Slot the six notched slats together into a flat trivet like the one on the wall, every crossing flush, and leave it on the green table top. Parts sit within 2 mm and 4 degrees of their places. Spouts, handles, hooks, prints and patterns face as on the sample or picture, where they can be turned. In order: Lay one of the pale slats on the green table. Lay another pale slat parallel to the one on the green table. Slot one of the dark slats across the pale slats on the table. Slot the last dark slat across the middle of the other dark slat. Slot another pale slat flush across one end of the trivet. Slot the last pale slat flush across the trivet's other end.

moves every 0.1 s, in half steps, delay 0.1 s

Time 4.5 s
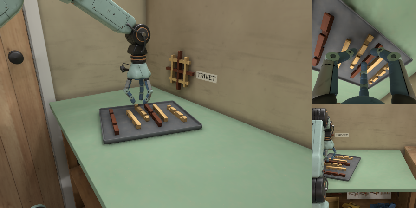C521 R483567439501600500592499539037t500473647i523513646m477513646e416467397

R500528498502498500500
R502528500
R500524500
R500520500
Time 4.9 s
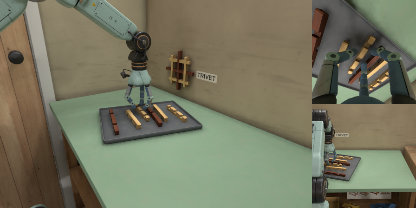C521 R483573439501600501592499540037t500473647i523513646m477513646e418469398

R500512500
hold
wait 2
Rt500505500i496498500m504498500
hold
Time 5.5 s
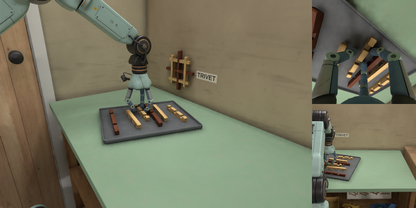C521 R483576439501600501592499540037t500473647i523513646m477513646e419470398

Rt500506500i496498500m504498500
Rt500505500i496498500m504498500
Rt500505500i496498500m504498500
Rt500505500i496498500m504498500
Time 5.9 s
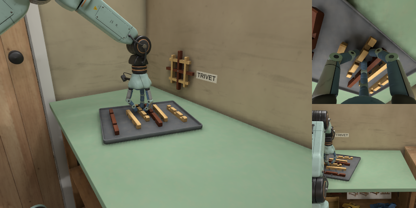C521 R483576439501600501592499540026t500480647i519511647m481511647e419470398

Rt500506500i496497500m504497500
Rt500500499i495497500m500499500
hold
Ri494496499m500500499
